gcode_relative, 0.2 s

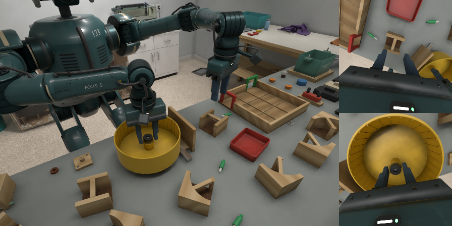R 510 -2 73, 1 -1 -100, -36 -93 0, 37. L 579 245 159, 0 0 -100, 12 -99 0, 46. Base. Camera 880 -225 477, -61 52 -59, 66 75 -2

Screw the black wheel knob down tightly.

T1 G91 G1 X-0.3 Y-0.3 Z0.0 A0.0 B0.0 C0.0 S40.7
